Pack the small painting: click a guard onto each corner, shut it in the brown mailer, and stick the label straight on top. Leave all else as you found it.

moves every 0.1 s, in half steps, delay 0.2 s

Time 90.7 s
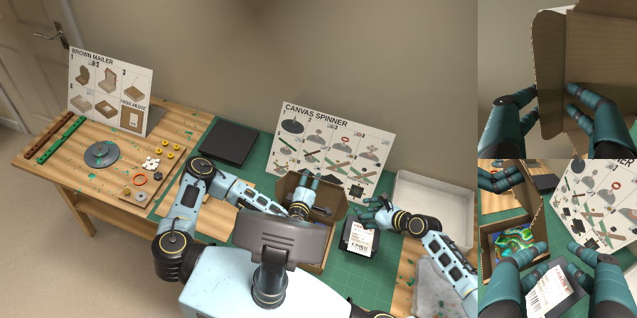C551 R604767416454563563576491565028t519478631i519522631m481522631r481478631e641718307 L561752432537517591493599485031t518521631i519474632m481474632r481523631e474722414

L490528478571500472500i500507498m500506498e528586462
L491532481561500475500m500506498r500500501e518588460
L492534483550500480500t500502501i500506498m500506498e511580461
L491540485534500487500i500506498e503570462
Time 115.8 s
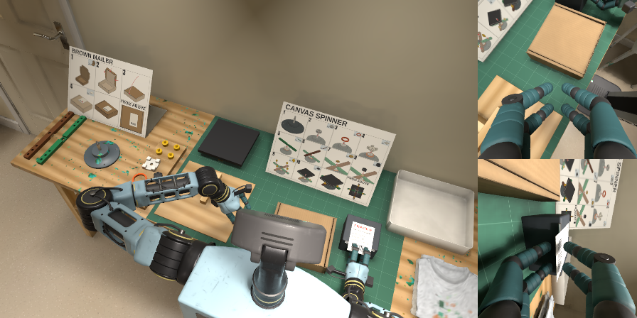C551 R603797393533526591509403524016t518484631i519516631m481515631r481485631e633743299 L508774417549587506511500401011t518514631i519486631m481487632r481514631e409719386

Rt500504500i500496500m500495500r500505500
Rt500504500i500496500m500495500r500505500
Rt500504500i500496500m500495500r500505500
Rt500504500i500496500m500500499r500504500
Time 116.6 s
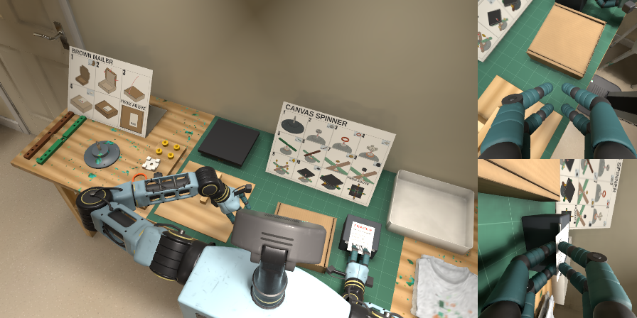C551 R603797393533526591509403524000t518493632i519509632m481510631r481494632e633743298 L507774417549587506511500401011t518514631i519486631m481487632r481514631e409719386

Rt500518489i500473482m500470482r500528482
Rt500519488i500472481m500470480r500529480
Rt500518489m500471481
R500490496503500499500t500517490i500473482 L506500501
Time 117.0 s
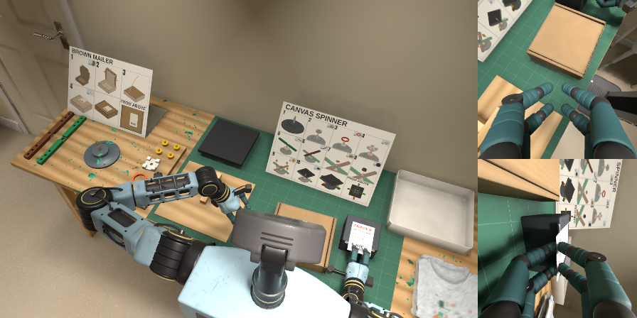C551 R603797393533526591509403524000t518495630i519507630m481507631r481496630e633743299 L507774417549587506511500401011t518514631i519486631m481487632r481514631e409719386

R499470493505500498500 L520506504502504501500
R497446488508500497500 L539510511502508501500
R494422480508500497500 L559516515503512499500
R483410475 L570518520503512499500
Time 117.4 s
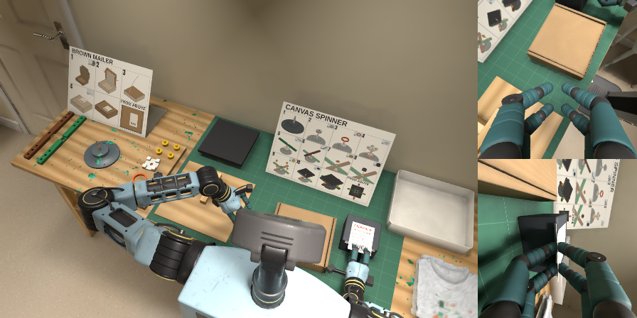C551 R603795394533524591508403523000t518496629i519506630m481506630r481496630e633743298 L509774417549587505510500401011t518514631i519486631m481487632r481514631e410721386

R466404478503500499500e515470491 L580522522503514499500
R438418492499498502500 L584524524502514501500
R407444512495498502500 L585524524502516501500
R384472530492498503500 L585524524503516499500
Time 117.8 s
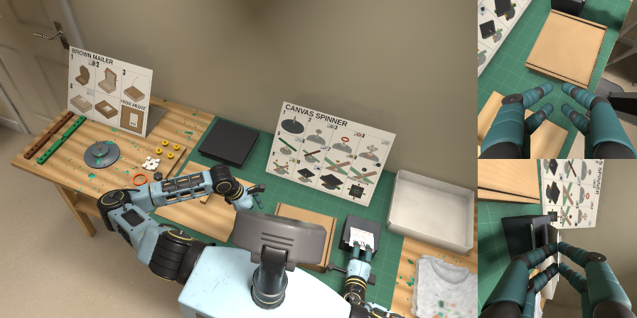C551 R600782390533522592508402521000t518496629i519506630m481507631r481496630e635739295 L519777420550587502503501400011t518514631i519486631m481487632r481514631e419731392

R371490540489498504500 L585524524503516499500
R365502544487496505500e429586598 L584524524503516499500
R364510545482496505500t500515492m500471481e416580601 L579522524503516499500
R371516544478496506500e414566596 L574520521503514499500
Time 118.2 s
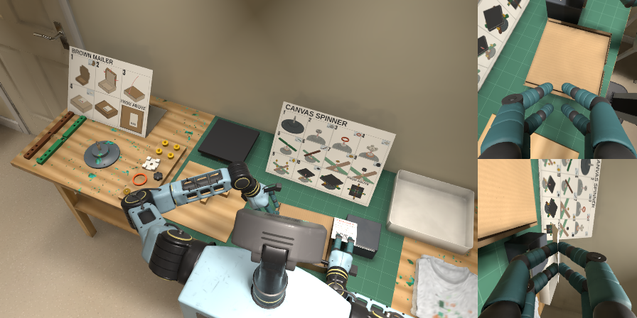C551 R584777395532526591509404525000t518496629i519506630m481507631r481496630e631746303 L533781424550587498495501400011t518514631i519486631m481487632r481514631e432740398

R385522539474496508500e416552581 L563516517503512499500
R412520527477496507500e434536561 L545512511
R445512515 L528506506
hold
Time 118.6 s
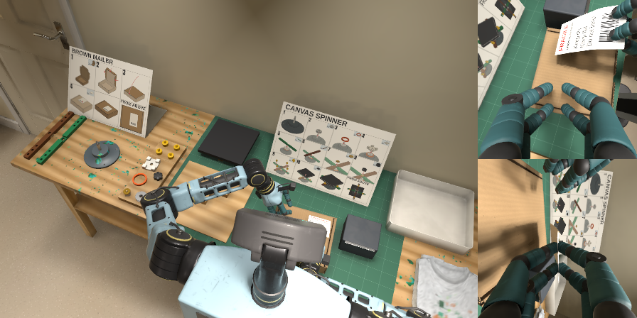C551 R565780402530537588512407535000t518496629i519506630m481507631r481496630e618757318 L544785427549587495487502401011t518514631i519486631m481487632r481514631e444744402

hold
hold
hold
hold
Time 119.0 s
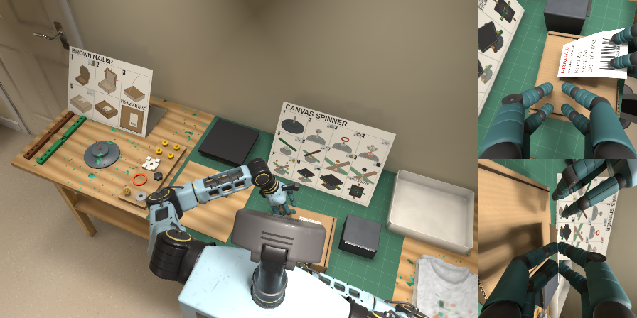C551 R560782403528542586513409540000t518496629i519506630m481507631r481496630e613760323 L546785428550587495486502401011t518514631i519486631m481487632r481514631e448745403

hold
R501518498 L517504492
R501534498i500474483m500470480 L534508487
R500548496499500502500 L549512482
R500550496497500501500 L556514481
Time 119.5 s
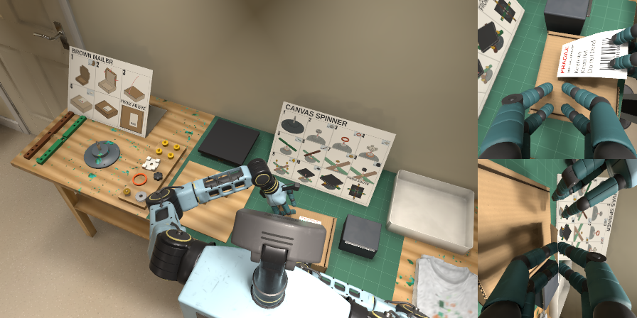C551 R560782403528542586513409540000t518496629i519506630m481507631r481496630e613760323 L547786428550587495486502401011t518514631i519486631m481487632r481514631e448745403

R499546493495500502500 L559514480
R497540492492500503500 L559514480e550506505
R498536490490500502500 L559514480e551504503
R496534489489500504500 L557516479
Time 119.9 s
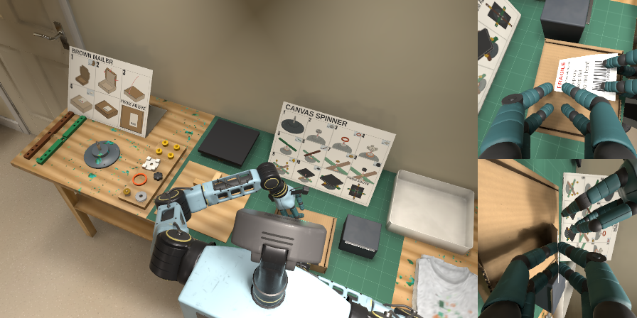C551 R560789403528543586514410541000t518496629i519506630m481506631r481496630e612761321 L555788425549587495486502401011t518514631i519486631m481487632r481514631e455747403

R497524492 L555526480
L552536481
L540542485
L526544490
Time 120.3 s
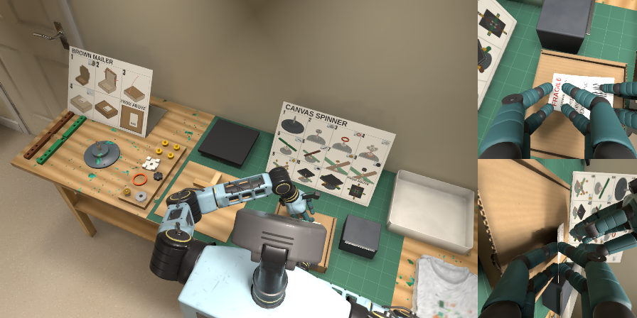C551 R559795402528548584515412545000t518496629i519506630m481506631r481496630e611762320 L564791423549587495486502401011t518514631i519486631m481487632r481514631e463748403

L511538494
L503532497
L499520497m500499500
Lm500499500r500501501
